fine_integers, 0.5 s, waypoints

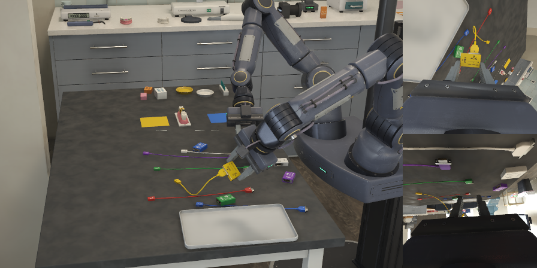R 428 9 890, 22 75 -63, -96 28 0, 32. L 561 241 946, 24 -58 -78, 29 -72 63, 44. Camera 1091 1427 1616, -31 -86 -41, -94 34 1
42829,870,88998,-14056,18737,6673,3162,56086,24094,94551,24236,4720,1693,4428

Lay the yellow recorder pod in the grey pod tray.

42901,1289,87765,-14014,19005,6513,3162,64702,33355,91243,29832,-1626,3957,3447
